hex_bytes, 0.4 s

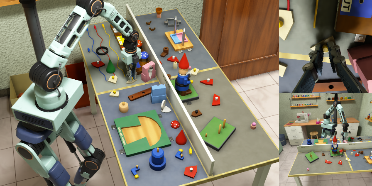R -65 1405 1599, 0 100 -1, 78 1 63, 13. Base. Camera 1441, -1 69 72, 100 2 0

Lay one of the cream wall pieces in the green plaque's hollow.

8007FF7B6800800800FFF800800800
